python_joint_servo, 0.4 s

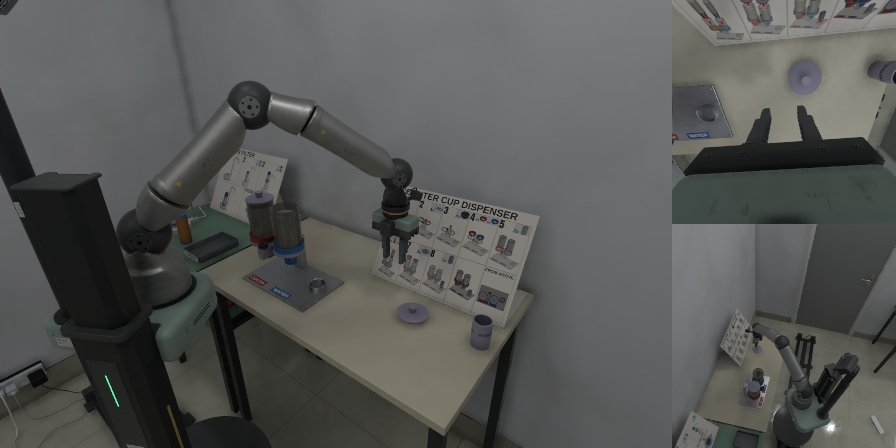R joints 67 41 -7 84 5 55 -45, 229 -561 176, 0 1 -100, -50 -86 0, 38. Torso joints 526. Base. Camera -653 -601 700, 88 19 -44, 19 -98 -5
arm.servo_j([1.166, 0.720, -0.119, 1.473, 0.095, 0.961, -0.783])
arm.gripper.move(0.038)
torso.move(0.526)
base.move(0.000, 0.000, 0.000)

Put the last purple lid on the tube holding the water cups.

arm.servo_j([1.229, 0.948, -0.108, 1.299, 0.111, 0.900, -0.834])
